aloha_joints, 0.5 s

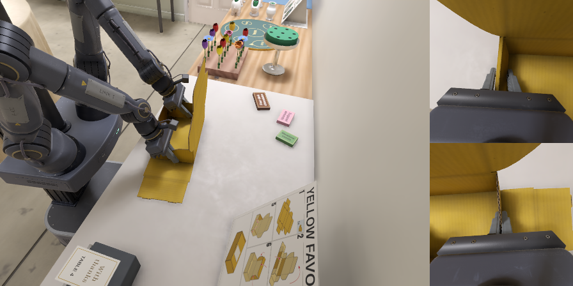R joints -21 26 -3 120 -66 27 73, 472 -116 18, 47 1 -88, 0 -100 -1, 3. L joints -59 34 -42 119 -52 21 65, 479 114 40, 55 14 -82, 0 -99 -17, 25. Torso joints 367. Base. Camera 633 -644 686, -4 68 -73, 99 11 6
[-1.034, 0.595, -0.728, 2.078, -0.914, 0.366, 1.138, 0.23, -0.368, 0.458, -0.044, 2.091, -1.161, 0.470, 1.275, 0.02, 0.367, 0.000, 0.000, 0.000]

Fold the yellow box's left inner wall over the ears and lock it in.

[-1.031, 0.596, -0.727, 2.074, -0.912, 0.372, 1.132, 0.15, -0.375, 0.465, -0.059, 2.098, -1.193, 0.459, 1.296, 0.00, 0.367, 0.000, 0.000, 0.000]
